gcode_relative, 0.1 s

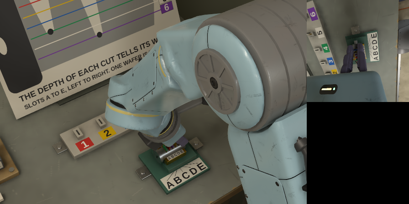R 505 -107 61, 0 -50 -87, -100 0 0, 11. Camera 118 228 770, 52 -37 -77, -55 -83 3

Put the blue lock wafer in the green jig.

G91 G1 X0.0 Y0.2 Z-1.0 A0.0 B0.0 C0.0 S0.0
